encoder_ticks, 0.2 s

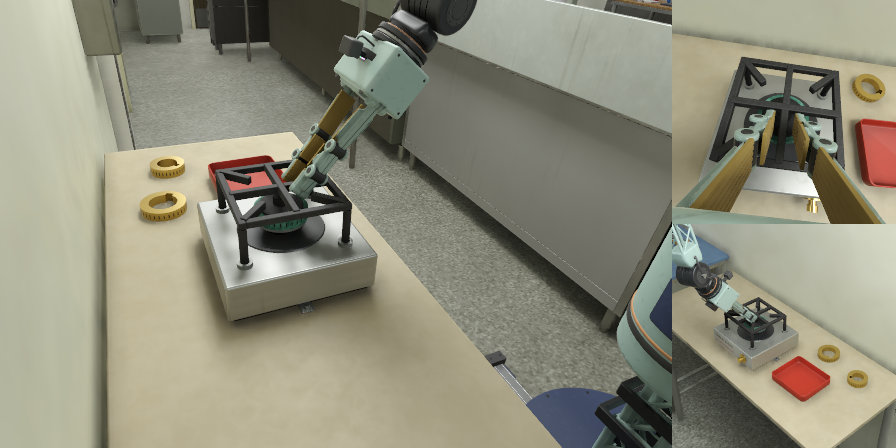R joints 42 35 131 -58 -30 18, 661 -381 164, 63 0 -78, 1 -100 0, 29. Torso joints 143. Base. Camera 880 247 514, -35 -76 -55, -92 39 5
2530,2451,3540,1389,1704,2256,29,143,0,0,2048

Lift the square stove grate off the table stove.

2529,2451,3541,1399,1705,2253,0,143,0,0,2048
